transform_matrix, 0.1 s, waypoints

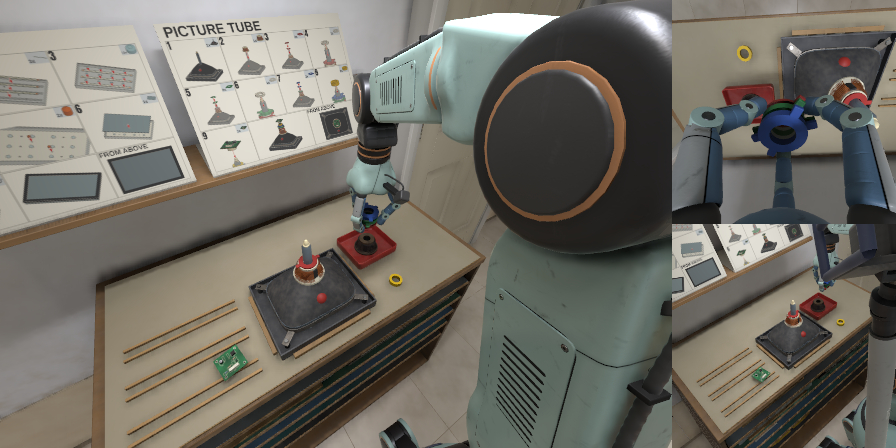R 395 -136 268, 0 0 -100, 54 84 0, 40, tips 0 -28 147, 24 14 147, -24 13 147. Base. Camera 47 165 662, 63 -40 -67, -54 -84 0
matrix: -0.839 0.544 -0.002 0.395 0.544 0.839 0.002 -0.136 0.003 0.001 -1.000 0.268; gripper: 0.040; thumb: 0.000 -0.028 0.147; index: 0.024 0.014 0.147; middle: -0.024 0.013 0.147
base: 0.000 0.000 0.000

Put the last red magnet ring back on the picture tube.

matrix: -0.840 0.543 0.000 0.425 0.543 0.840 0.002 -0.045 0.001 0.002 -1.000 0.274; gripper: 0.025; thumb: 0.000 -0.025 0.146; index: 0.019 0.011 0.145; middle: -0.019 0.011 0.145
